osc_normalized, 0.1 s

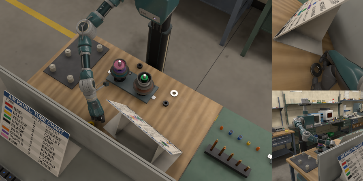R 653 50 855, 1 -1 -100, 50 87 0, 33, tips 15 14 109, 15 80 110, 6 44 74, -10 41 66, -22 39 60. Base. Camera 1266 632 2506, -45 -26 -85, -55 83 4

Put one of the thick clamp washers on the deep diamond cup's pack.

[-0.004, -0.003, -0.019, 0.000, 0.000, 0.000, 0.32, 0.000, 0.000, 0.000, 0.000, 0.000, 0.000, 0.000, 0.000, 0.000, 0.000, 0.000, 0.000, 0.000, 0.000, 0.000, 0.000, 0.000, 0.000]
